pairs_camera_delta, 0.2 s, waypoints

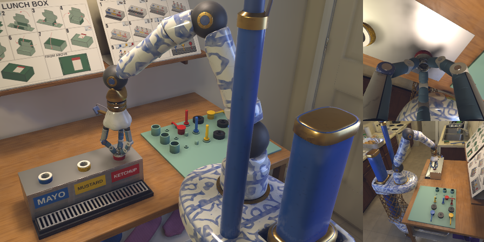R -207 91 1183, -4 88 47, 89 -19 42, 17, tips 0 -17 146, 14 8 146, -14 8 146. Base. Camera 790, 2 -88 -47

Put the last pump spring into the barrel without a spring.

position x=+0 y=+0 z=+0 rotation rx=+0.1 ry=-0.1 rz=+0.1 grip=-14 thumb thumb_x=+0 thumb_y=+3 thumb_z=+0 index index_x=-3 index_y=-1 index_z=-1 middle middle_x=+2 middle_y=-2 middle_z=-1 | base forward=+0 left=+0 turn_left=+0.0
